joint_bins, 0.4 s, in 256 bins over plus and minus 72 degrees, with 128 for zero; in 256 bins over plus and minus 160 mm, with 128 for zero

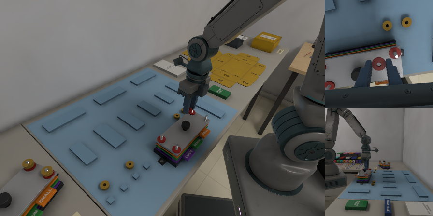R joints 6 6 -31 137 5 37 0, 318 -182 114, 0 0 -100, -65 -76 0, 27. Torso joints 470. Base. Camera 412 360 543, 0 -77 -63, -99 -7 9

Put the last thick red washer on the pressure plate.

128 128 128 128 128 128 128 51 128 93 128 128
